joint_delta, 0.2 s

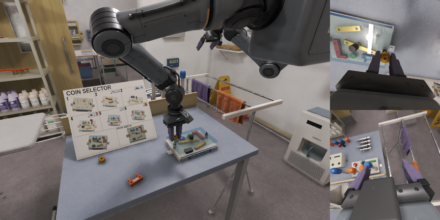R joints 36 5 -31 109 0 -99 32, 608 -71 419, 70 0 -72, 0 -100 0, 94. L joints 59 76 -111 127 -49 -34 131, 217 339 87, 0 0 -100, -3 100 0, 28. Torso joints 675. Base. Camera -359 627 547, 83 -35 -45, -39 -92 -2

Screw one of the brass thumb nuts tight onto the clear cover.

L490489498485515498492472 B500500500
